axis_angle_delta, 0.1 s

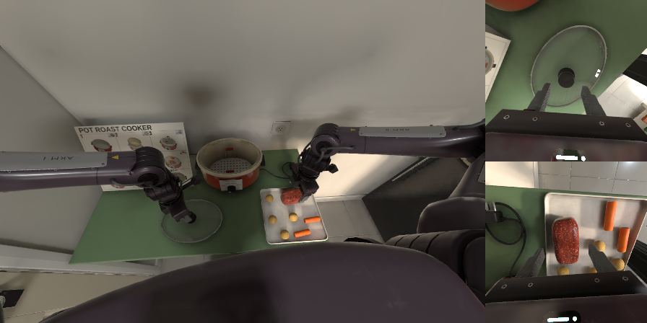R 366 -293 93, -1 0 -100, -100 0 1, 80. L 366 151 105, 0 0 -100, -93 -36 0, 56. Base. Head -12 54. Camera 127 -16 695, 57 -12 -81, -21 -98 0

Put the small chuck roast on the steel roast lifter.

right position: 0.0 0.1 -0.2
left position: 0.0 0.0 0.0
base: 0.0 0.0 0.0
head: 0.1 -0.1
